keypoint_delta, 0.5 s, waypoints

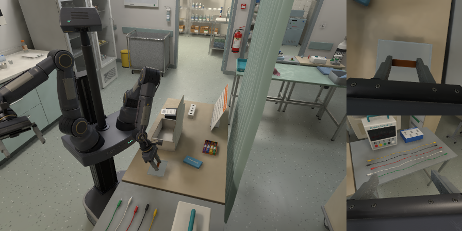R -545 544 593, 65 53 -54, -58 -12 -81, 110. L -66 896 847, 42 90 -9, -19 0 -98, 49. Base. Camera 1771, 1 55 84, 100 -3 0

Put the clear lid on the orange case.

R501500500499500500499500500 L669458497532491530507489511 B500500500
